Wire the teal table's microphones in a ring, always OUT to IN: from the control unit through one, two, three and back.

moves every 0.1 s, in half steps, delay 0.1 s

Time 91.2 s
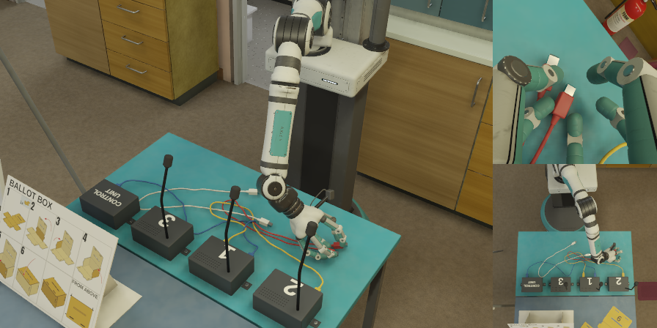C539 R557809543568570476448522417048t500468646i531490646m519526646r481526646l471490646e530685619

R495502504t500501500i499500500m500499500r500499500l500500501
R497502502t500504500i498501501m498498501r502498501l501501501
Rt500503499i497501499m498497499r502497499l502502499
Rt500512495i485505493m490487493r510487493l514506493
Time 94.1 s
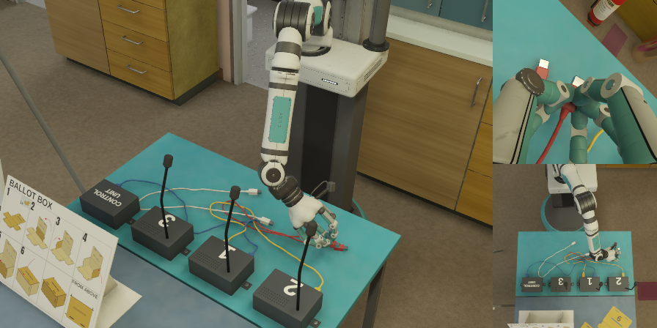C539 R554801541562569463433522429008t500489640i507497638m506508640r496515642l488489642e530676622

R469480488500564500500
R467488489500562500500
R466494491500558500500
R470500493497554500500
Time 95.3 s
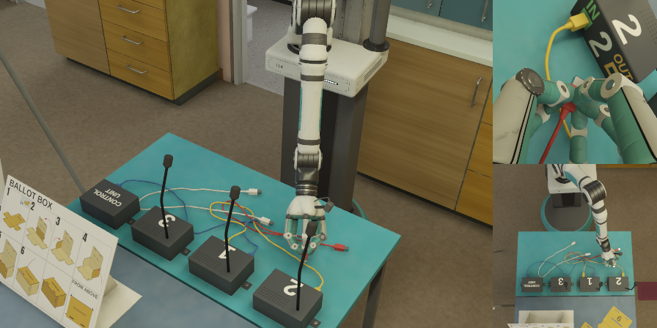C539 R536803532491568428409523534008t500489640i507497638m506508640r496514642l488489642e544668624

R485510484498542501500
R485510484498542501500
R484508482498544501500
R486508485500540500500
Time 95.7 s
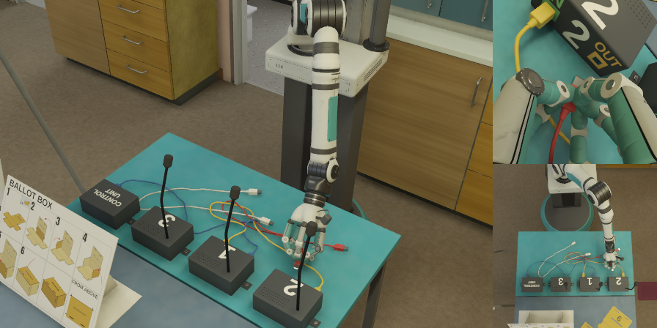C539 R532806528468568434423523560008t500489640i507497638m506508640r496515642l488489642e551674621

R490506487500532500500
R488502487498522501500
R485504486
R489502488499504498500
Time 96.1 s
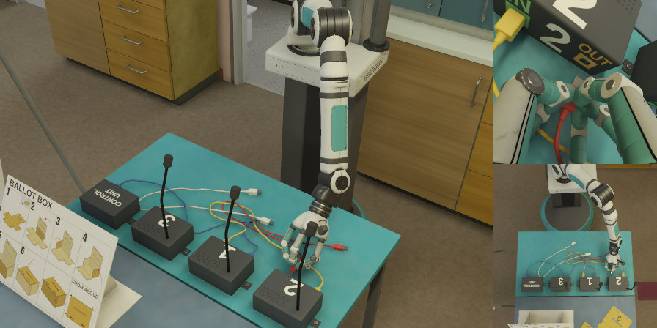C539 R528808524455568441437523574008t500489640i507497638m506508640r496515642l488489642e554680618

R495500496
hold
hold
R495498496495500504500
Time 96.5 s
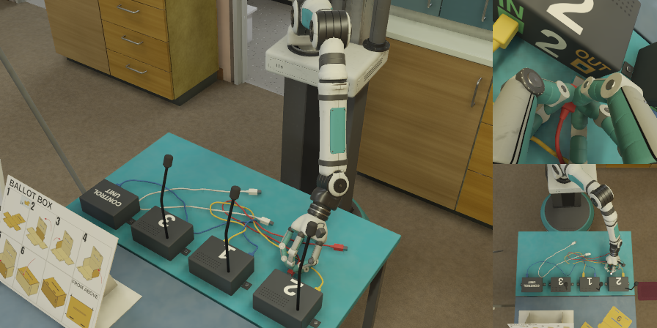C539 R528808523455568442438523575008t500489640i507497638m506508640r496515642l488489642e554681618

R493498490492500506500
R492500489
R493498490
R492498493
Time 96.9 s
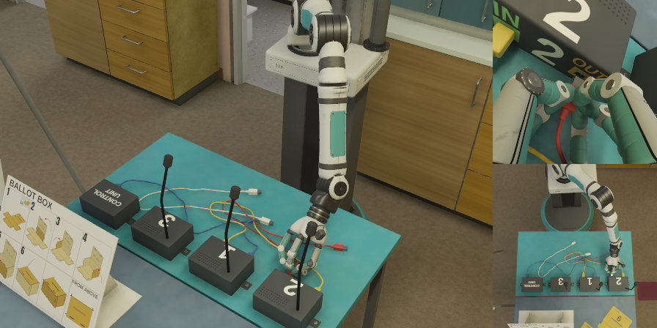C539 R526808520453565440437524574008t500489640i507497638m506508640r496515642l488489642e554684617

R492496493
R495496496
hold
hold
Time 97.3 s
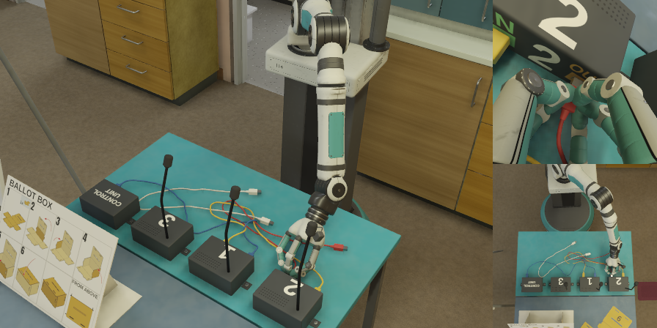C539 R525808520453565440437524574008t500489640i507497638m505508640r496515642l488489642e553684617

R496496498489500506500
R495496496483500510500t500514490i482506484m487481481r512474478l525518478
R494496495489500508500t500515488i480507482m486479479r513472475l527519475
R494496495495500504500t500517488i479507482m484477478r515471474l529519474
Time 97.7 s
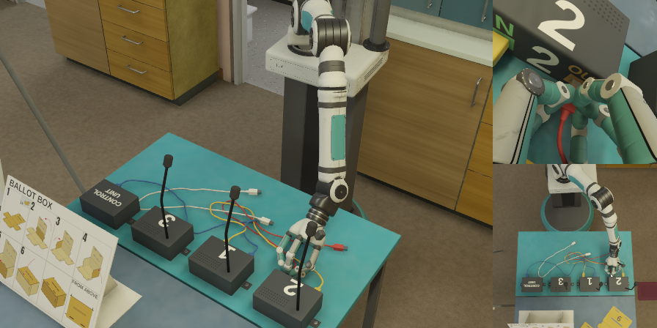C539 R525808519451559436436526572007t500490640i506498638m505508640r496514642l488488642e554686616

hold
Rl528520474
R500498503500500500500t500517488i479507481m484477477r514471474
Rl529520473
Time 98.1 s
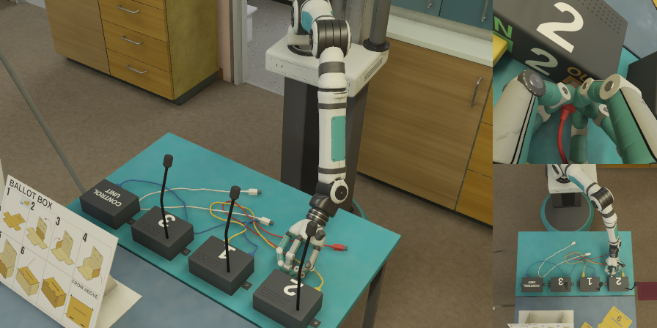C539 R525808519451558435436526572006t500490640i506498638m505508640r497514642l489488642e554686616

hold
Rr514471473l528521473
Rt500518487i478507481
R497496500
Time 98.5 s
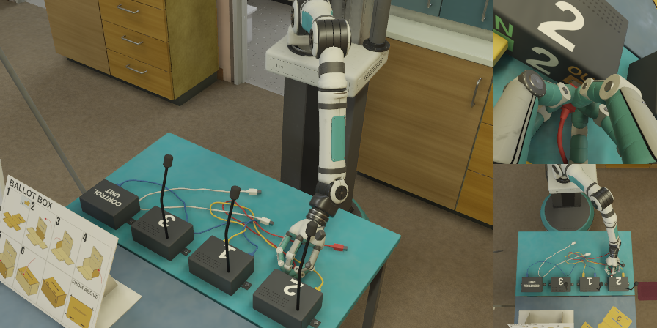C539 R525808519451558435436526572006t500490640i505498638m506508640r497514642l490488642e554686616

R495496496r514470473
R492498493m483476476
R490498490r515470473
R489498488
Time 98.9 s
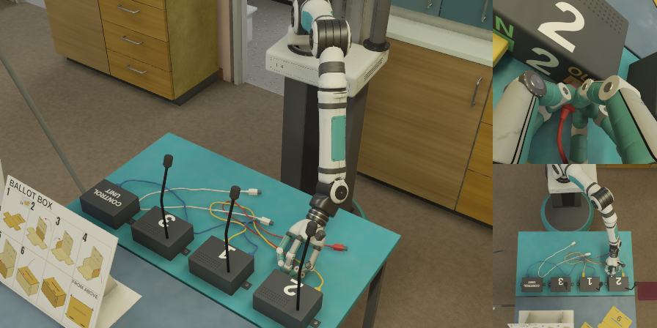C539 R525808519451558435436526572006t500490641i505499638m505508640r497514642l490488642e554687616

R488498487
R488498487
hold
hold
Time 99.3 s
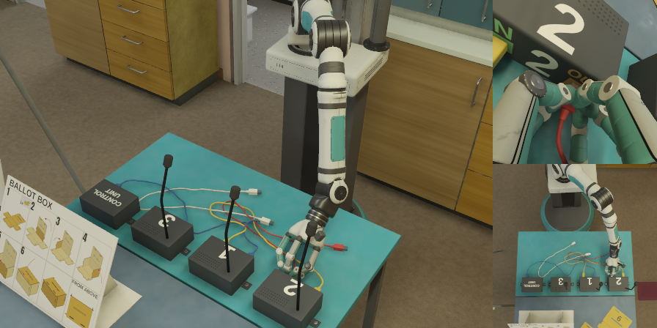C539 R525808518451558435436526572006t500491640i505499638m505508640r497514642l490488642e554687616

R485498486
R482498483
R482498483
hold
hold
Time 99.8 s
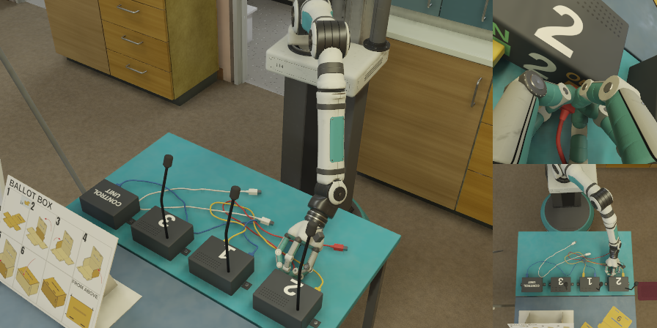C539 R524808518451559435436526572006t500491641i505499638m505508641r497514642l490488642e553687616

R496496498
R504496509
R504496512
Rt500518486i478507480m483476475r515470472l529521472
Rt500519486l529522472
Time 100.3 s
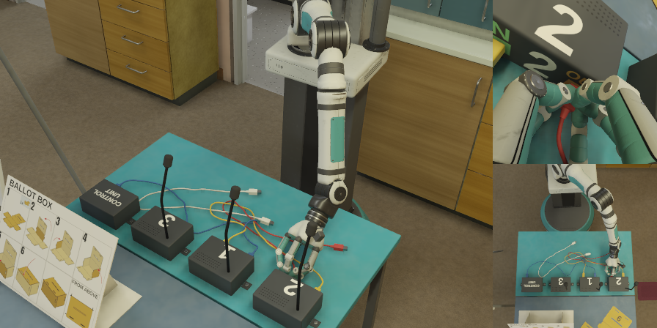C539 R524808518451558435436526572006t500490641i505498638m505508641r497513643l490488642e554687616

hold
R500496503r515470472
hold
hold
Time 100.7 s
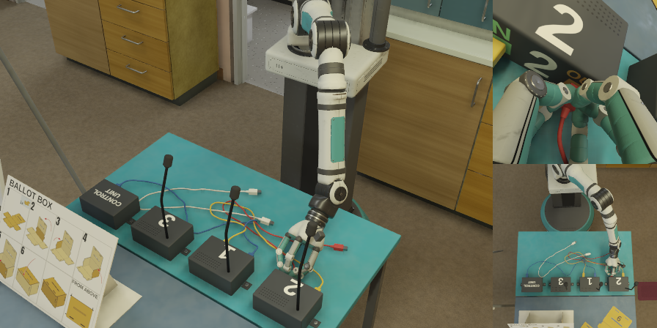C539 R524808518451558435436526572006t500490641i505498638m506508641r497514643l491488642e554687616

Rm482475474r515469471
R500498503
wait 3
Rr516470471l529520471
R502496506498500501500t500515488i482506484m484479479r512473476l525519476
R503496508495500504500t500500498i499500498m495494494r501488492l509511491
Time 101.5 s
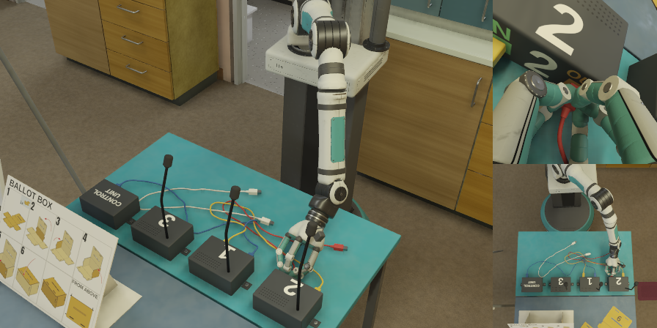C539 R524808518450558435436526572006t500490641i505498638m506508641r498513643l491488642e554687616

R504496509t500483504i519494507m508512504r488506502l487503502
R504496509t500479505i525492508m513518505r484512503l480500504
R507496512r485514504l478501504
R508494514r487512503l482500503
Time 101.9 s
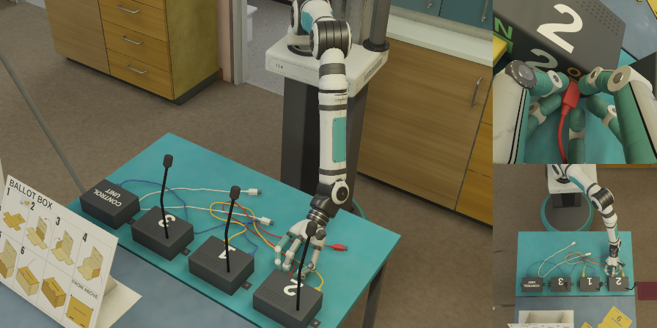C539 R525808519450556434435526572040t500471646i525491645m516522646r485523646l474488646e555687616

R512486519500496500500t500497501i506499501r491508502l494502501
R515482524500490500500i502500501r493505501l500502500
R515480526502474499500r496502500l503501499
R515480526503460498500r499500500l502500500
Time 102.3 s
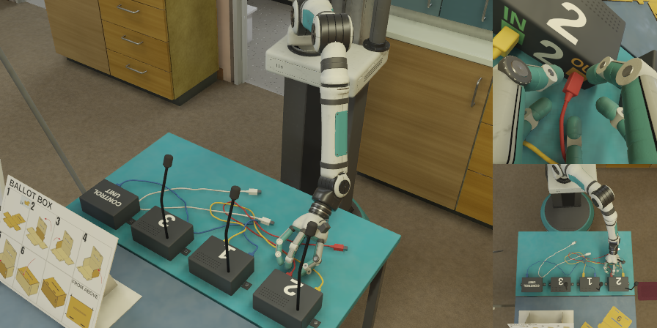C539 R528805523454556431431526567052t500468647i530490647m519526646r476530647l468490647e555683617

R514480529503454498500r502498500
R516482528503452498500r505496499
R517482530503452498500
R517484530504452499500r504497500
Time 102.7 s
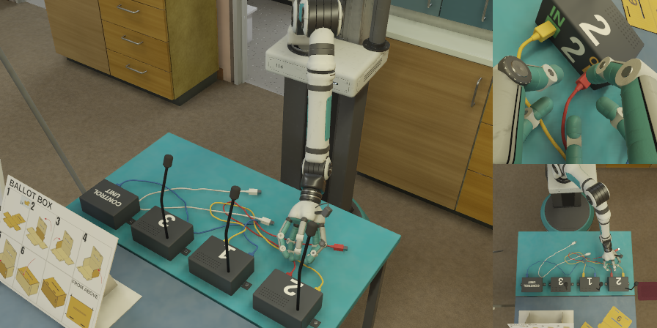C539 R533802528480558421412526541050t500468647i530490647m519526646r479528647l469490647e548674621

R519484528504450499500r502498500
R519484528504448499500
R519486528504448499500
R519488528504448499500
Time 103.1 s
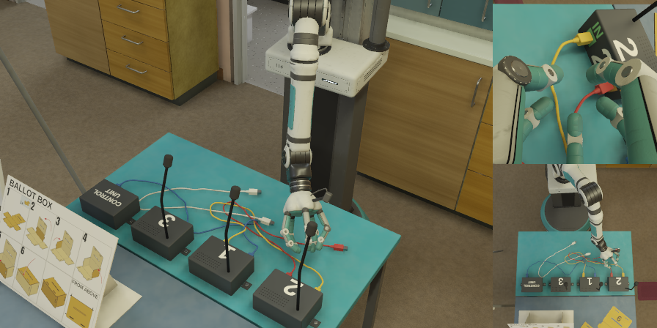C539 R539799535514561422403525502048t500468647i530490647m519526646r481526647l469490647e538667625

R520488527503448500500
R522488529504446502500
R523490530504444502500
R524492532504442502500
